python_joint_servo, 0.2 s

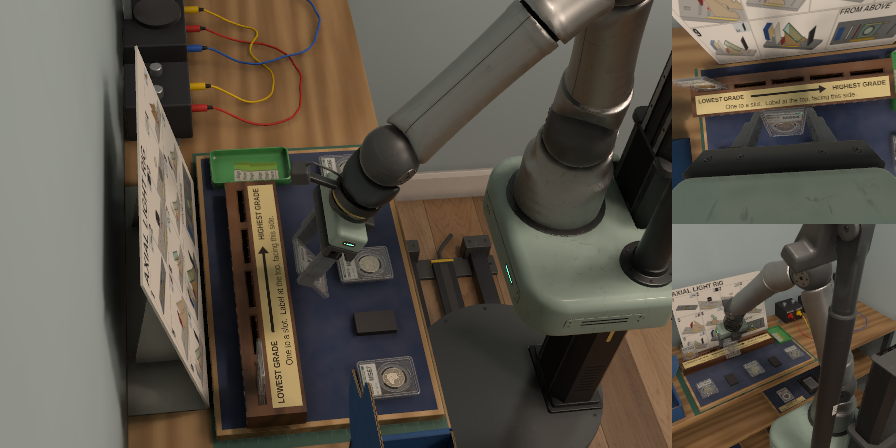R joints -62 12 -39 124 -9 23 34, 487 171 947, 45 0 -89, -2 -100 0, 62. Torso joints 448. Camera 642 1015 2043, -15 -63 -76, -99 14 7
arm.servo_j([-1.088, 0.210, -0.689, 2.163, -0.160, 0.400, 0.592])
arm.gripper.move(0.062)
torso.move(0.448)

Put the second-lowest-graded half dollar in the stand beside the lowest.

arm.servo_j([-1.299, 0.291, -0.847, 2.157, -0.345, 0.260, 0.853])
arm.gripper.move(0.052)
